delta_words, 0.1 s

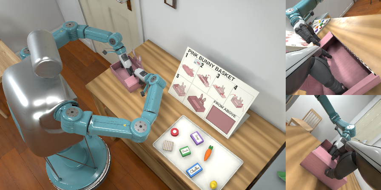R -132 1206 929, -24 91 33, -54 -41 74, 22, tips 15 22 124, 15 73 126, 6 43 74. L -201 1257 1026, 0 100 1, -59 0 81, 73, tips 15 13 122, 15 -107 123, 7 -44 75. Base. Camera 1268, -7 83 56, 100 8 0

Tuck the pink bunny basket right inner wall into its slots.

R down 8 away 3 tipnear 8 tipright 6 close 1t500500500i500500500m500500500 L down 8 tipaway 0 close 15t499495501i500503501m500500500 B500500500
